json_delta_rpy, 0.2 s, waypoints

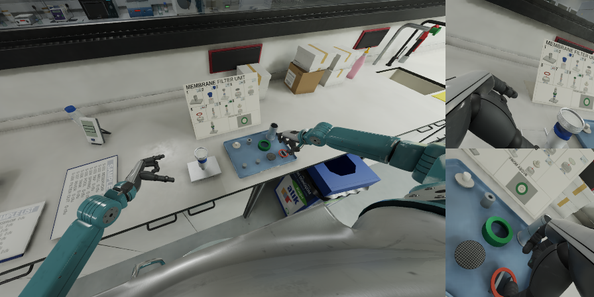R 435 -468 68, 0 0 -100, 100 0 0, 32, tips 15 15 109, 16 80 109, 6 43 74. L 435 81 174, 17 -85 -50, -98 -19 0, 72, tips 15 12 123, 16 -106 124, 6 -44 74. Base. Camera 92 -25 653, 59 -20 -78, -33 -95 0

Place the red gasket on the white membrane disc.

{"right": {"position": {"x": -1.6, "y": -20.2, "z": -19.0}, "rotation": {"roll": -0.4, "pitch": 0.2, "yaw": 0.6}, "thumb": {"thumb_x": 0.0, "thumb_y": -0.1, "thumb_z": 0.0}, "index": {"index_x": -0.1, "index_y": 0.2, "index_z": 0.0}, "middle": {"middle_x": 0.0, "middle_y": 0.1, "middle_z": -0.1}}, "left": {"position": {"x": 0.2, "y": -0.2, "z": -0.1}, "thumb": {"thumb_x": -0.1, "thumb_y": -0.4, "thumb_z": 0.1}, "index": {"index_x": 0.2, "index_y": -0.1, "index_z": 0.4}, "middle": {"middle_x": 0.0, "middle_y": 0.0, "middle_z": -0.1}}, "base": {"forward": 0.2, "left": -0.3, "turn_left": 0.0}}
